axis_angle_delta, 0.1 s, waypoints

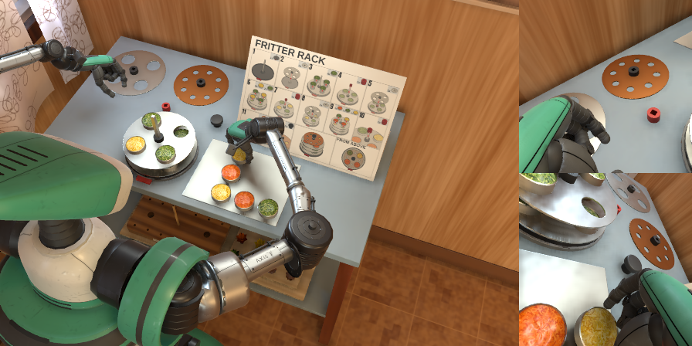R 578 -66 31, 0 0 -100, 43 91 0, 37, tips 15 11 124, 15 83 126, 6 43 74, -10 40 66, -22 39 60. L 590 339 96, -7 -40 -91, -99 17 1, 20, tips 15 -22 124, 15 -71 125, 6 -44 74, -10 -40 66, -21 -39 60. Base. Camera -187 -507 1213, 51 25 -83, 43 -90 -1

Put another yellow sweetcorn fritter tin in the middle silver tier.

right position: 0.0 0.1 -0.3; rotation: 0.25 -0.70 -0.67 0.4; gripper: 3.1; thumb: 0.0 0.5 0.0; index: 0.0 -0.4 0.0; middle: 0.0 0.0 0.1; ring: 0.0 0.0 0.0; little: 0.0 -0.1 -0.1
left position: -0.1 0.0 0.0; gripper: 1.9; thumb: 0.0 0.0 0.1; index: 0.0 0.0 0.0; middle: 0.0 0.0 0.0; ring: 0.0 0.0 0.0; little: 0.0 0.0 0.0
base: 0.0 0.0 0.0
